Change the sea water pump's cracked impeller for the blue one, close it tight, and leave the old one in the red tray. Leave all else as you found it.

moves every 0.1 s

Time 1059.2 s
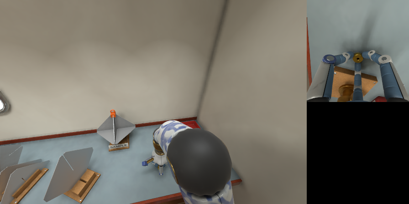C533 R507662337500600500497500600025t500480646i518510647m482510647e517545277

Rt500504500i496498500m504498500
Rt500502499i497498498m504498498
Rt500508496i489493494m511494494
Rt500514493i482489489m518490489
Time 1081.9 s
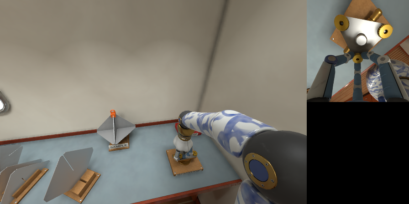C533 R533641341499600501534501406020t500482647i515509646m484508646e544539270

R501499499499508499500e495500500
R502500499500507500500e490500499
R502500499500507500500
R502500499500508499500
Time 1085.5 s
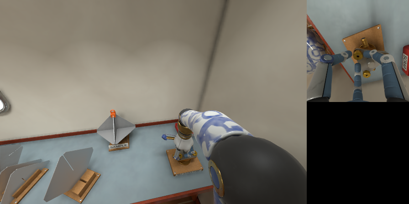C533 R534639341500600500556500583034t500475646i521512646m478512647e531539268

R500500500499448500500e501500500
R500500500499448500500
R500500500499448500500
R501500500500448500500
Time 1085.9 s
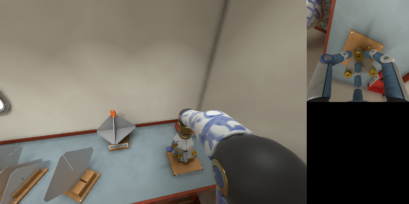C533 R534639341500600500480500598034t500475646i521512646m478512647e532539268

R500500500500449500500
R500499500499448500500
R500499500499448500500
R500500500499448500500
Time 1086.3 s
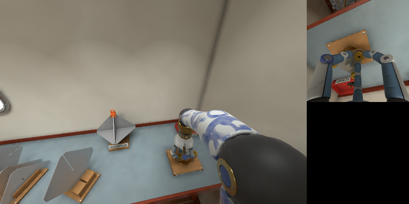C533 R534638341500600500422500563034t500475646i521512646m478512647e534539268

R500500500500448500500
R500500500500448500500
R500500500499448500500
R500500500499448499500
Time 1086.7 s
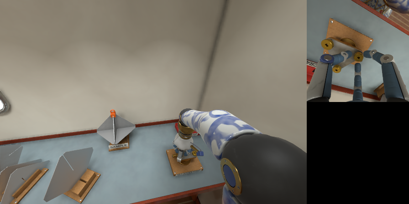C533 R534639341500600500402500479034t500475646i521512646m478512647e535539268

R500500500500448500500e499500499
R500500499500448500500
R500500500500450500500
R500499500500458500500
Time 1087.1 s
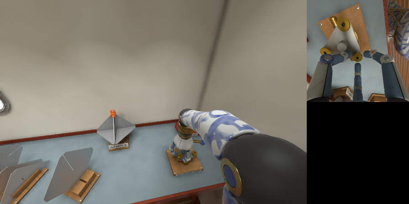C533 R534639341500600500438500422034t500475646i521512646m478512647e535539268

R500499500500467500500
R500500500500472500500
R500501500499476500500e506500502
R500501500499483500500e512500503
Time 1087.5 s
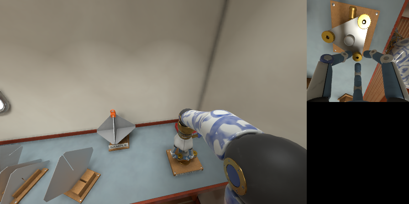C533 R534639341500600500487500401034t500475646i521512646m478512647e536539269

R500500500500490500500e516499501
R500500500500493500500e516500501
R500500500500493500500e517501501
R499500500500492501500e518501502
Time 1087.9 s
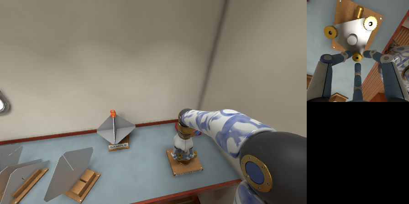C533 R534639341501600500501500400034t500475646i521512646m478512647e543539269

R500500500500493501500e518501502
R499499500500493501500e519502502
R499499500500493501500e518502502
R500499500500493500500e516502502
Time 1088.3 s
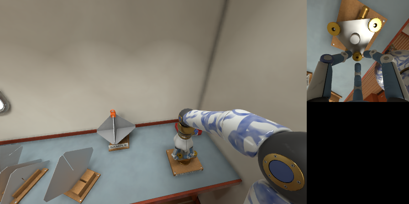C533 R534639341500600500512500401034t500475646i521512646m478512647e551540270

R499500500500492500500e515503502
R499500500500492501500e516504503
R500500500500493501500e516504503
R500500500500493500500e516504504
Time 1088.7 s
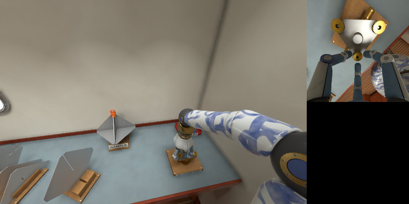C533 R534639341500600500523500403034t500475646i521512646m478512647e558541271

R500500500500492500500e518506505
R500501500500487500500e527510508
R500502500500485500500e532513510
R499501501500491500500
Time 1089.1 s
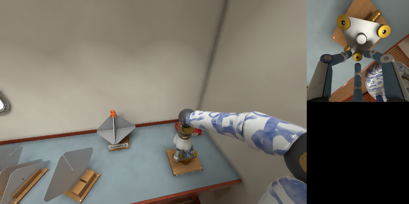C533 R534639341500600500540500408034t500475646i521512646m478512647e569545274

R499500500500497500500
hold
hold
R500503500t500503500i498499500m503498500e506504503
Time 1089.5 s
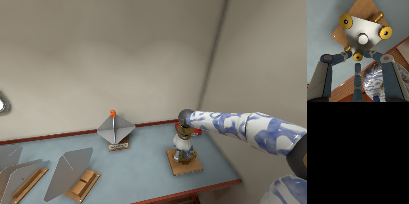C533 R534639341500600500542500409034t500475646i521512646m478512647e570546275

R500506500t500504500i497498500m505498500e509506505
Rt500504500m505498500e506503504
R500501500t500504501i497498501m505497500
Rt500504501i496498501m505497500
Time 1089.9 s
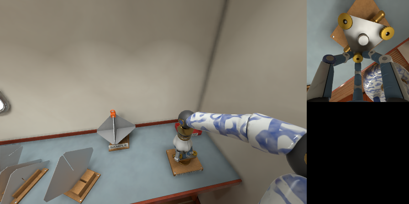C533 R534641341500600500542500409025t500480647i518510646m483510647e572547277

Rt500502500i496498500m502498500
Rt500502499i498499499m502498499
R500501500500504500500t500508496i491495495m510494495
R500501500500523500500t500514493i484491491m517490490e503502501
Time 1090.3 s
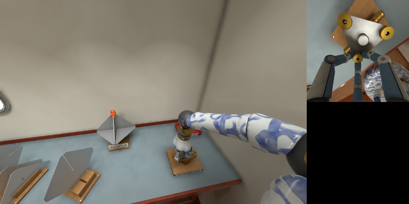C533 R534641341500600500540500408022t500481647i517509647m484509647e572547276

R500500500500543500500t500515493i482490490m519489489
R501500500500552500500t500513494i484492492m515490491
R501500499500554500500t500514494i483491491m518489490
R501500500500555500500t500516492i482490489m519488488
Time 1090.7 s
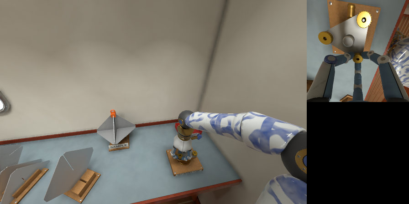C533 R534641341500600500469500405020t500482646i516509646m485509647e565544274

R501499500500555500500i481489489m521488487
R501499500501554500500
R501500499500554500500
R501499499500554500500
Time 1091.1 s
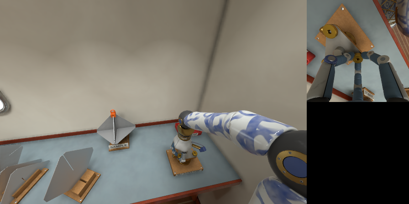C533 R534641341500600500409500458020t500482646i515509646m485509647e556541272

R501499499500555500500
R501500499500554500500
R501499499500554500500
R501499499500554500500
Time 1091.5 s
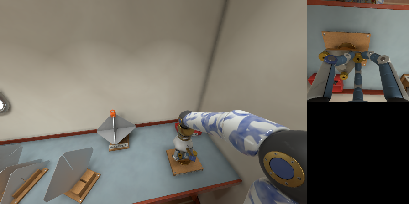C533 R534641341500600501408499538020t500483646i516509646m485509647e551540271

R501500499500555500500
R501499499500554500500
R501499499500554500500
R501500499500554500500
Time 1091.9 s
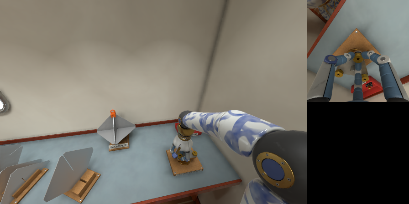C533 R534641341500600501466499594020t500483646i516509646m486510647e548540270

R501499499500554500500
R501499499500554500500
R501500499500555500500t500515493i479489488m519486487
R501499500500554500500
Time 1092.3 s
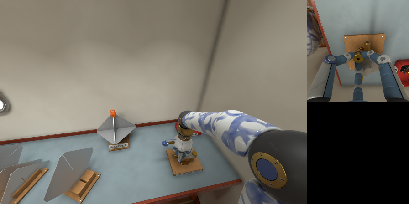C533 R534641341500600500546500589020t500482646i517509647m486509646e546540270

R501499500500554500500
R500500499500555500500
R500499499501554500500
R501499500501554500500
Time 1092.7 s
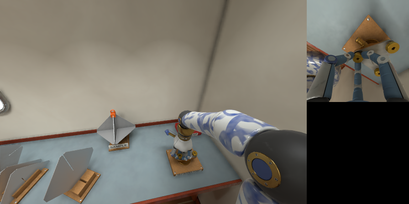C533 R534641341500600500596500527020t500482646i516508646m486508646e545539270

R501500500500554500500
R501500500500554500500
R501499500500554500500
R501500500500555500500i480492488e502500500
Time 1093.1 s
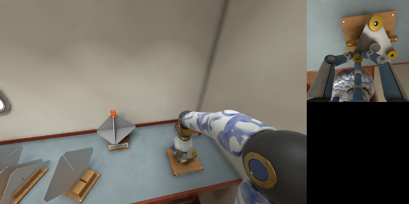C533 R534641341500600500585500447020t500481647i516508646m485508646e544539270

R501500500500551500500
R501499500500535500500
R501499500500518500500
R502499500500510499500
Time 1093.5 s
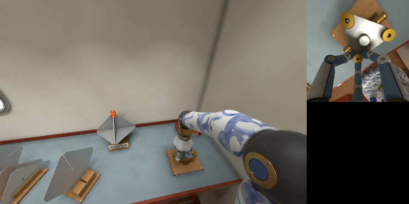C533 R533641341499600500546500411020t500481647i516508646m486509646e544539270

R502499500500508499500
R502499500500508500500
R502499500500509500500
R502500500500509500500t500517492i479493489m518485488
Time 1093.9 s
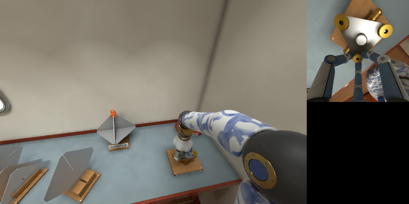C533 R533641341500600500534500406020t500481647i517507646m486510646e544539270

R502500500500508500500e495500500
R502500500500508499500i479494489m518483487
R501500499499508499500
R501500499500508500500
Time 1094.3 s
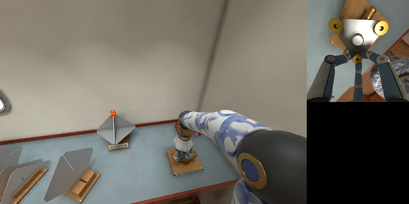C533 R534641341500600500523500403020t500481647i515506646m486511647e541539270

R501500500500508500500i480496490m517481487e478501498
R501500500500509499500e475501499
R501500500500512499500e470502499
R502499500500514499500i481496490m516479486e468504499
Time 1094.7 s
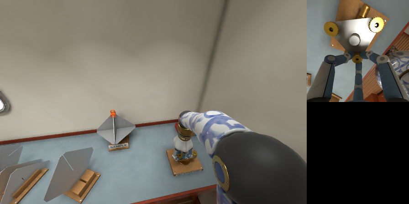C533 R533642341499600500508500400020t500481647i515507646m486511647e531540269

R502499500500515499500e468506500
R502499500500515499500e468507500
R502499499500515499500e467509501
R503499500500515499500e467511502
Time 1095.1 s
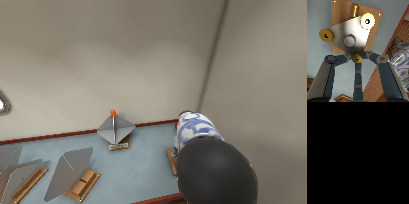C533 R533641341500600500487500401020t500481647i515507646m485510647e517543269

R503498499500515499500i481498490m517479486e467513504
R503498500500512499500e473511503
R502499500500506500500
Rt500518491i482499492
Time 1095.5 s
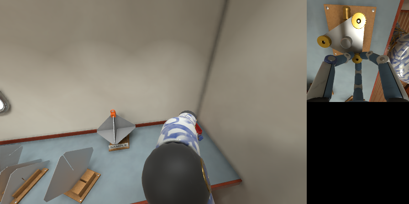C533 R533641341500600500472500404020t500481647i514507645m485510647e507547270

R502499500500501500500
Ri483499492m517477485
R502498500t500509496i492499497m511490494
R501497500t500499500i500499500m501500500e493504501
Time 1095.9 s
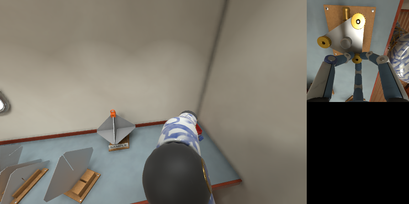C533 R534641341500600500471500404020t500481647i513507645m484511647e507547270

R501495500500496499500i501500500m499500500e491505500
R501493500500489499500t500498500i501501500e494503499
R501494500500477500500t500498500i502501500m499499499e498500499
R500497500499463500500t500497500i503502500m499500499e510495498
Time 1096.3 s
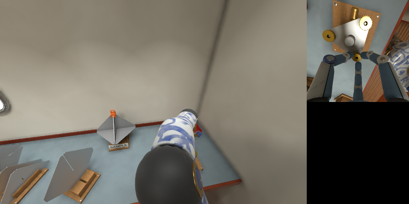C533 R534639341500600500497500400024t500479647i515508646m482512647e505548270

R500499500499455500500t500496500i505504500m496502499
R500500500499453500500i505504501
R500500500499452500500i504503501m497500500e531488497
R500500500500452500500
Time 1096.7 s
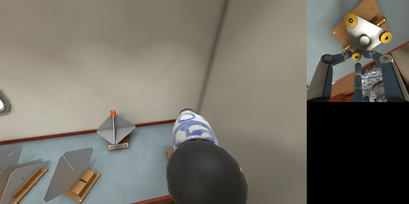C533 R534639341500600500564500423033t500475647i520511646m478513647e516543269

R500500500500452501500
R499500500499452500500
R500500501500459500500
R500501500500471500500
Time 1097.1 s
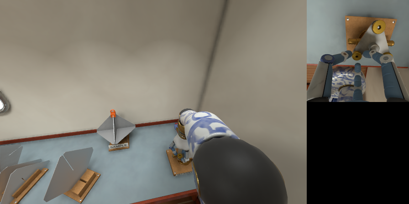C533 R534639341500600500597500478034t500475647i521512646m478512647e524541268

R500502499500483500500
R500501500
R501500500500499500500
hold
hold
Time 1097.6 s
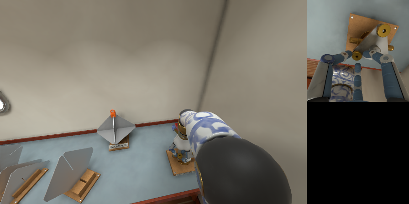C533 R534639341500600500599500488034t500475647i521512646m478512647e525540268

R498503501t500506500i496498501m505497500
R497506502
Rt500506500i495498500m505497500
Rt500506499i494497499m505497499
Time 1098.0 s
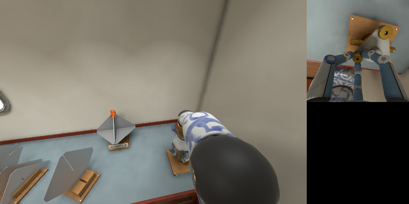C533 R533641341500600500599500488024t500480647i517510647m482510647e524541269

Rt500500499i494497499m503499499
Rt500504498i496497498m505498498
Rt500511496i489493494m512493494
Rt500517493i482490489m519489489
R500500500t500515493
R500500500500504500500t500515493
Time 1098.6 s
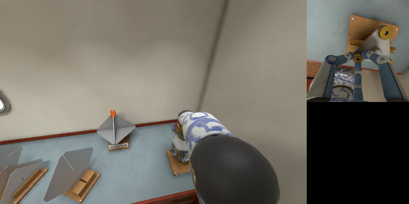C533 R533641341500600500599500488020t500482647i515509647m484509646e524541269

R500500500500522500500i482490489
R500499500500541500500e485503501
R501499500501550500500t500516492i479491488m517486489
R501499500501548500500t500514493i480495490m513484491
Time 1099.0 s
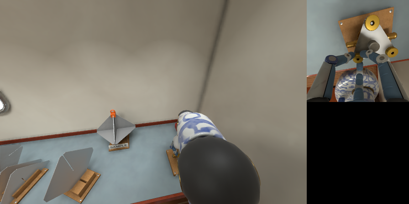C533 R533641341500600500580500441020t500483646i517503646m488515646e519542269

R501499499500530500500t500512494i481500492m509481492
R501499499500511500500t500514493i478501490m510479490
R500499499t500516492i476501489m511477489
Rt500517491m512476488
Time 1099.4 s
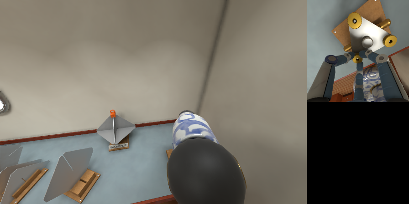C533 R533641341500600500561500421019t500482647i516503645m488514646e516543270

Rt500513494i484497492m512484491
R499499499500499500500t500504498i494500498m504494498
R499499499500498500500t500499500i501500500m499500500
Rt500499500i501501500m499500500
R499498500t500499500i501501500m498500500
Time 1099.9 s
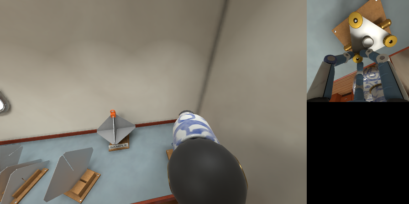C533 R533641341500600500563500422024t500480647i519503646m486515646e516543269

R500491500t500498500i501502500m498501500
R500483500500497500500t500495500i504504500m494502500
R500473500500482500500t500490500i508509500m489502500
R499465500499466500500t500486499i512512500m485504500
